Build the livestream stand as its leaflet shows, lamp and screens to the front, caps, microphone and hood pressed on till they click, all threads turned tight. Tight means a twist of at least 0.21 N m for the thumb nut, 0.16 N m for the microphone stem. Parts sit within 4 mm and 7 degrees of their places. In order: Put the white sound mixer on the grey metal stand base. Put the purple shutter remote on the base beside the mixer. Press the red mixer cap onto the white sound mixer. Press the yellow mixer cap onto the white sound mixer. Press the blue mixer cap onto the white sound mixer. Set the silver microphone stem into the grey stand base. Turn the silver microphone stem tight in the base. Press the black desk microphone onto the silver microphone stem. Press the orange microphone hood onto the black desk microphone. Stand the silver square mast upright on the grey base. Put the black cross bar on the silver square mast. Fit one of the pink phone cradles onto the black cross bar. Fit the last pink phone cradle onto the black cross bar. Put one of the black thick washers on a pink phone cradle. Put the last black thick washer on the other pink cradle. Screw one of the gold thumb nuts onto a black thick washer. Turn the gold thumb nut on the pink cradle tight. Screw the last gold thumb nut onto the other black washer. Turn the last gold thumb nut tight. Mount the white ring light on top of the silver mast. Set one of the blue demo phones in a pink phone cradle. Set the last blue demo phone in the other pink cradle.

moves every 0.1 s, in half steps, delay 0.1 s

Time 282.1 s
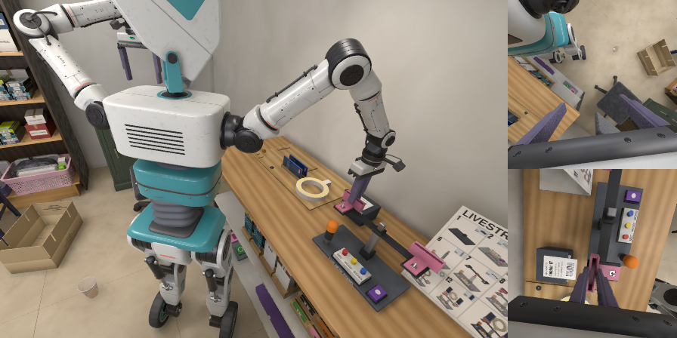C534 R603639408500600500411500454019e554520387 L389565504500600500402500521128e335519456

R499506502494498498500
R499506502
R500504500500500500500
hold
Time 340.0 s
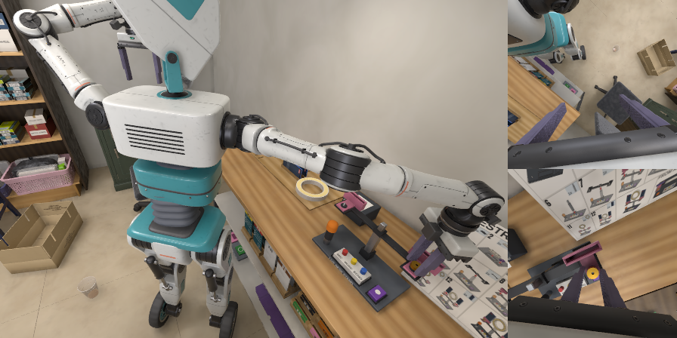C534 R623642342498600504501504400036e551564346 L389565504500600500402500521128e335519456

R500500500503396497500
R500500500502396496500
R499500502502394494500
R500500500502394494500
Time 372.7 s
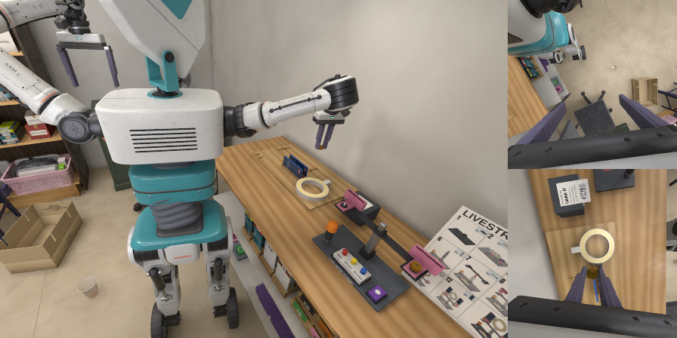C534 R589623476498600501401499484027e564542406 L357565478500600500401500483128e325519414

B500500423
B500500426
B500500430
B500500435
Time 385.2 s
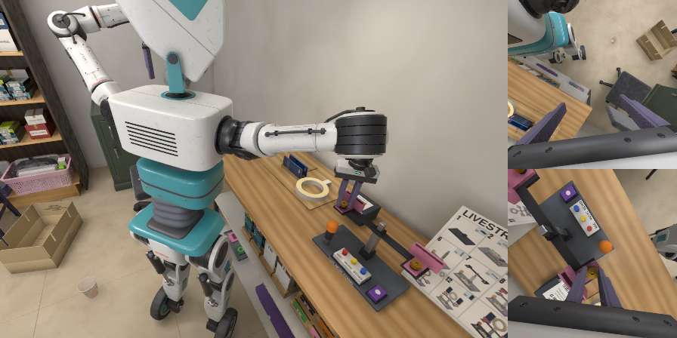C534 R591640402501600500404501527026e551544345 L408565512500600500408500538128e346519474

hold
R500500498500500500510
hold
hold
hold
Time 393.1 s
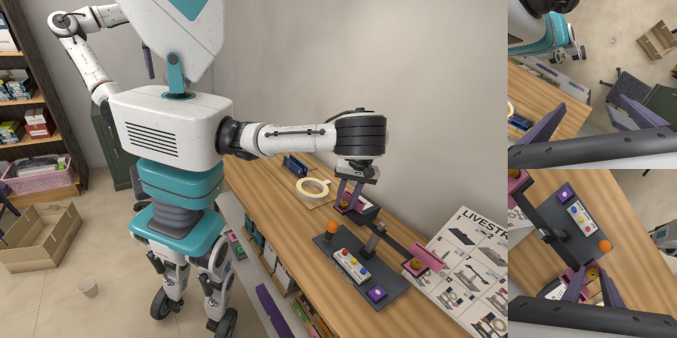C534 R591640402501600501404501527035e551544344 L408565511500600500408500538128e346520474

R502500500498420500500e504518493
R502500500498402500500
R500502502500396500500
R498502500500396500500
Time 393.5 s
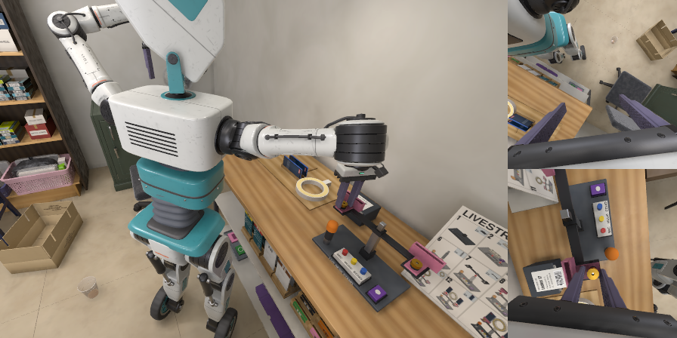C534 R592640402501600500404501473035e552547343 L408565511500600500408500538128e346519474

R500500500500396500500e502518492
R500500500500396500500
R500500500500396500500
R500500500500394500500
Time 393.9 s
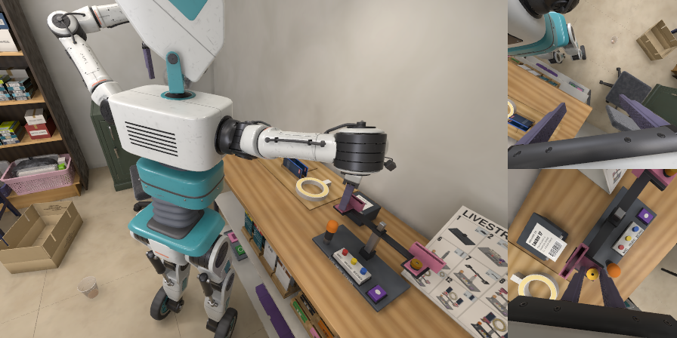C534 R592640402500600501452501412035e552550342 L408565511500600500408500538128e346519474

R500500500500394500500e503516497
R500500500500396500500
R500500500500396500500
R500500500500396500500
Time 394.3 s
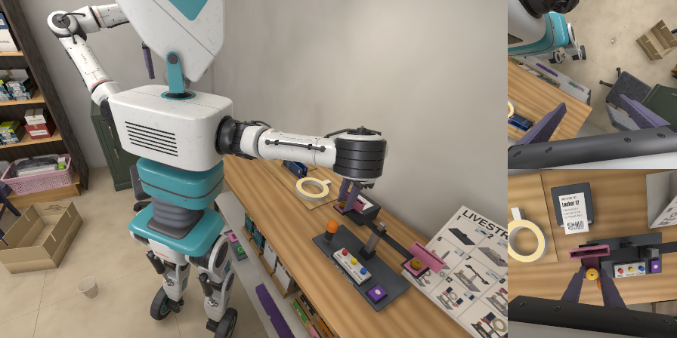C534 R592640402500600501531501405035e552552341 L408565511500600500408500538128e346519474

R500500500500396500500e501512496
R500500500500396500500
R500500500500396500500
R500500500500396500500e501512496
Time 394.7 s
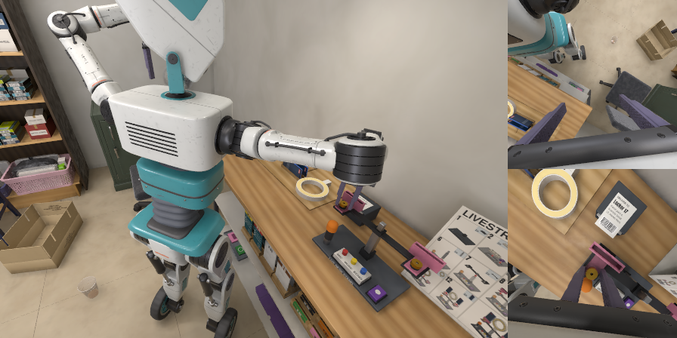C534 R592640402500600500590500456035e552554340 L408565511500600500408500538128e346519474

R500500500500394500500
R500500500500394500500
R500500500500396500500
R500500500500396500500e500510498
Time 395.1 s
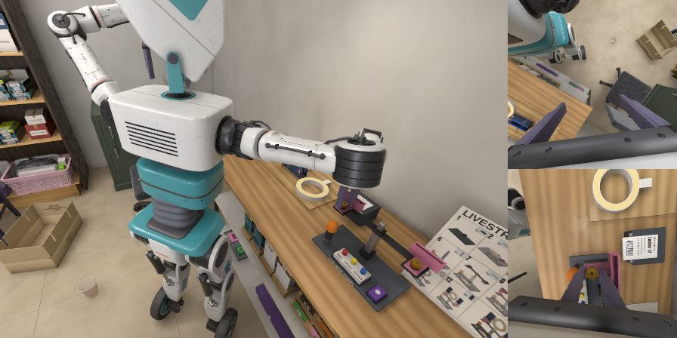C534 R592640402500600500594500535035e553556340 L408565511500600500408500538128e346519474

R500500500500396500500
R500500500500412500500
R500500500500440500500
R500500500500466500500
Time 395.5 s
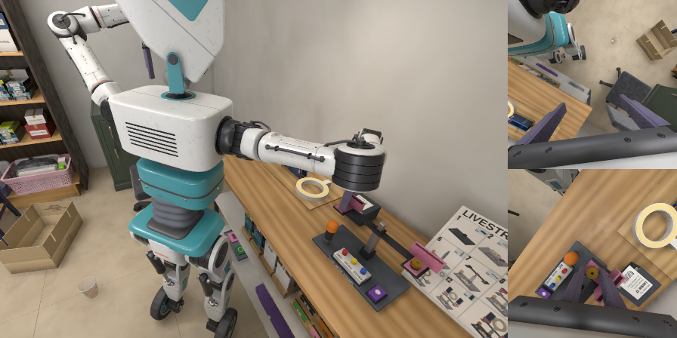C534 R592640402500600500544500590035e552558339 L408565511500600500408500538128e346520474

R500500500500486500500
hold
hold
R500500500500502500487
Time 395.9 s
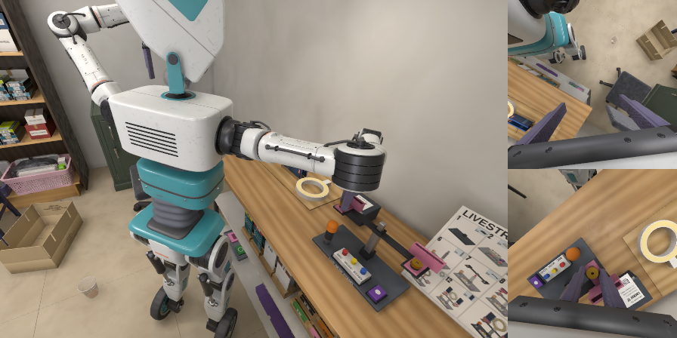C534 R592640402500600500530500596035e552558339 L408565511500600500408500538128e346520474

hold
hold
hold
hold
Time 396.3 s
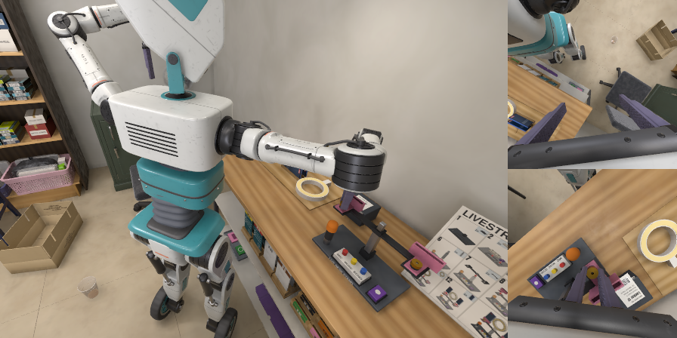C534 R592640402500600500530500595025e552558339 L408565511500600500408500538128e346520474

hold
R500500500500508500500
R500500500500522500500
R500500500500548500500e502504500
R500500500500580500500
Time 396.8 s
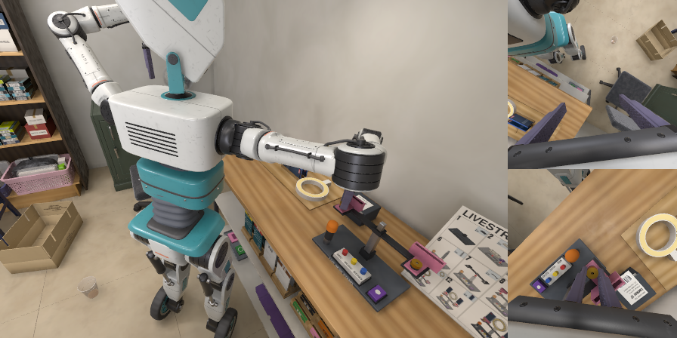C534 R592640402500600500542500591026e552557339 L408565511500600500408500538128e346520474

R500502500500598500500
R498500500500604500500
R498500500500604500500e500496502
R500500500500604500500
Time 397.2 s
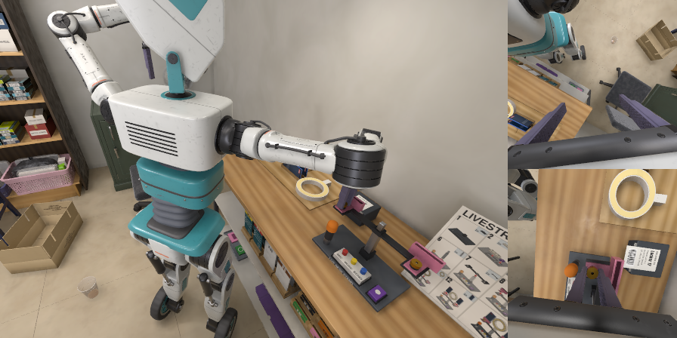C534 R591640402500600500593500538026e552556340 L408565512500600500408500538128e346519474

R500500500500606500500
R500500500500606500500e500494502
R500500500500604500500
R500500500500604500500
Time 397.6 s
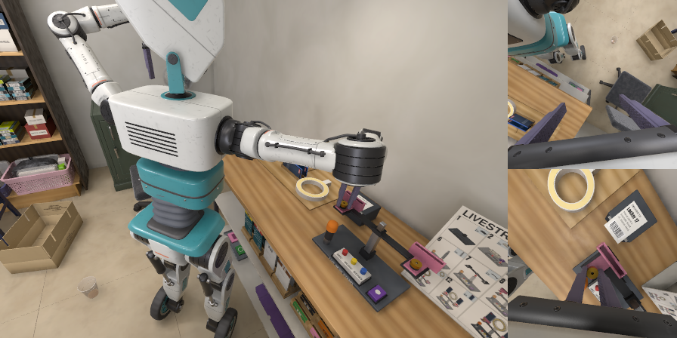C534 R591640402500600500591500459026e552555340 L408565512500600500408500538128e346520474

R500500500500604500500
R500500500500604500500e500494502
R500500498500606500500
R500500498500606500500
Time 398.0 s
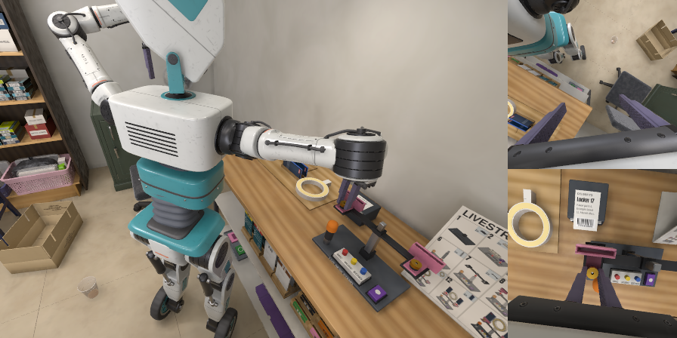C534 R591640402500600500534500406026e552553341 L408565512500600500408500538128e346520474

R500500500500604500500e501492504
R500502500500604500500
R502502500500604500500
R500500500500604500500
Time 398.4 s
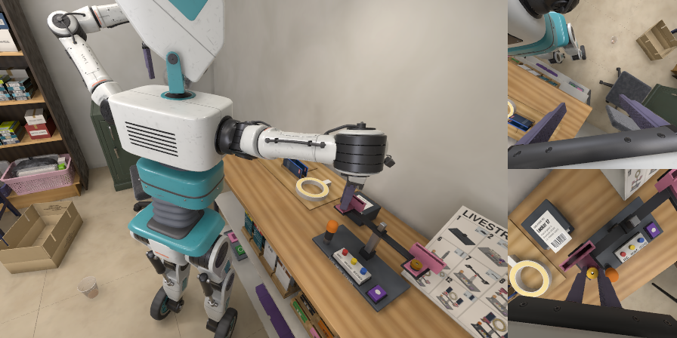C534 R591640402500600500456501410026e552550342 L408565511500600500408500538128e346519474

R500500498500606500500e499492504
R500500498500606500500
R500500498500604500500
R500500500500604500500
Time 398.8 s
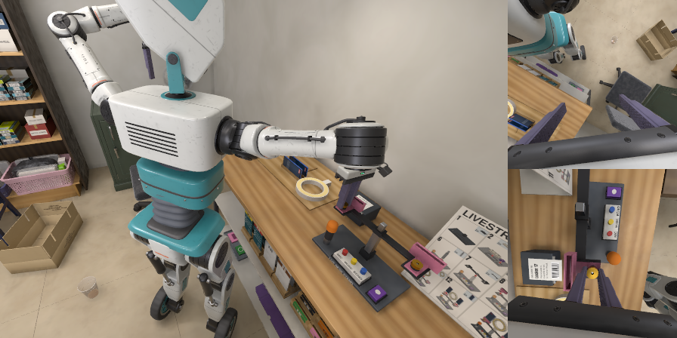C534 R591640402501600500405501470026e552548343 L408565511500600500408500538128e346520474

R500500500500588500500e501490506
R500500500500560500500
R500500500500534500500
R500500500500514500500
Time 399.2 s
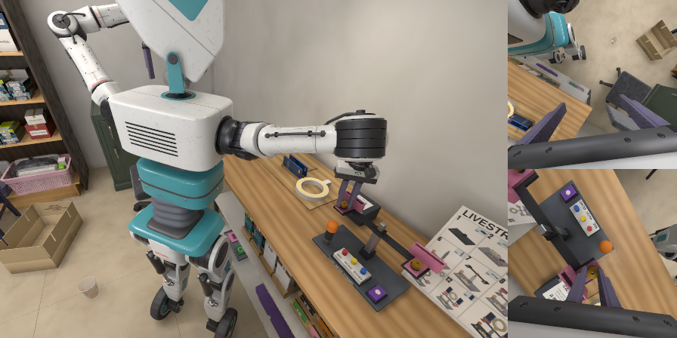C534 R591640402501600500404501527026e552545344 L408565511500600500408500538128e346519474

hold
hold
R500500498500500500510
hold
hold
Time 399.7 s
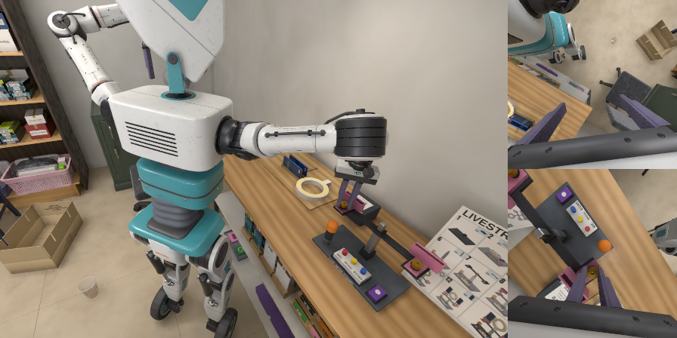C534 R591640402501600501405500530026e551545344 L408565511500600500408500538128e346519474

hold
hold
hold
R500500500500498500500
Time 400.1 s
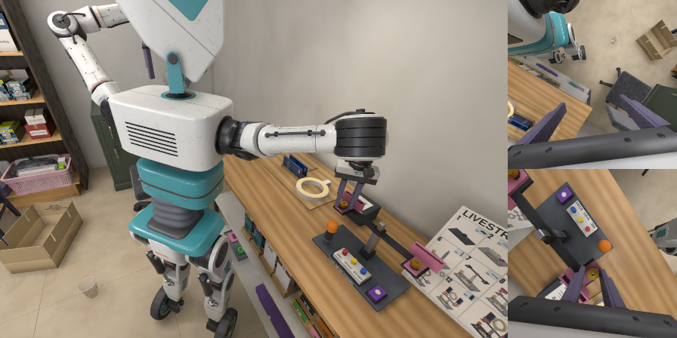C534 R592640402501600500405500530036e551544344 L408565511500600500408500538128e346519474

R500500500500484500500
R500500500500466500500
R500502502500436500500
R500502502500408500500e504518493
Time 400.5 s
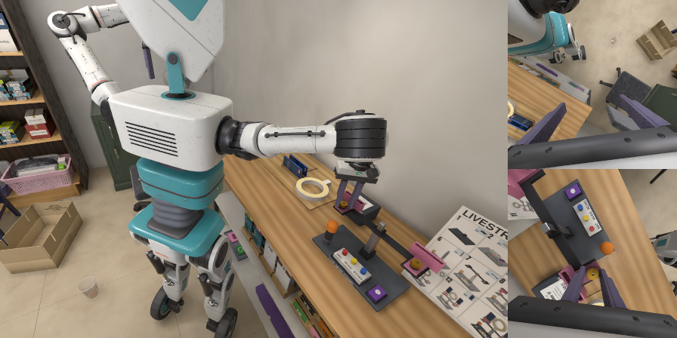C534 R592640402501600501401501511036e551545344 L408565511500600500408500538128e346519474

R500500500500398500500
R500500498498396500500
R500500500498396500500e501516494
R500500502500396500500
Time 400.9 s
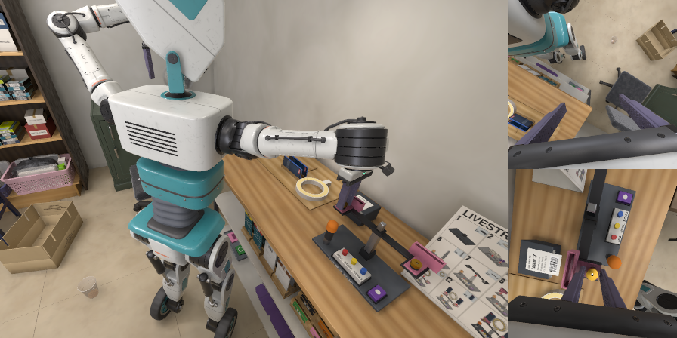C534 R591640402500600500422500437036e552548343 L408565511500600500408500538128e346519474

R500500500500396500500
R500500498500396500500
R500500500500394500500e501514494
R500500500500394500500
